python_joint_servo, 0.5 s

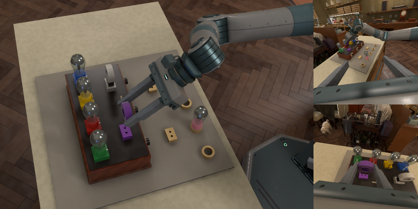R joints 65 36 -43 100 -150 93 47, 813 -315 194, 74 -16 -65, -20 -98 0, 55. L joints 58 32 -24 137 -96 79 16, 485 31 302, 29 -86 -42, -95 -32 0, 128. Torso joints 660. Camera 1045 123 949, -34 -46 -82, -86 51 8
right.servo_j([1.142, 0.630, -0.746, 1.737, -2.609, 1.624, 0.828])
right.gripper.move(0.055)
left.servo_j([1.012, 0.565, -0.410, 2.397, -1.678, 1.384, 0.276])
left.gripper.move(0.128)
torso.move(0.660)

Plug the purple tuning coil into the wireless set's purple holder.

right.servo_j([1.140, 0.627, -0.747, 1.734, -2.614, 1.616, 0.830])
right.gripper.move(0.045)
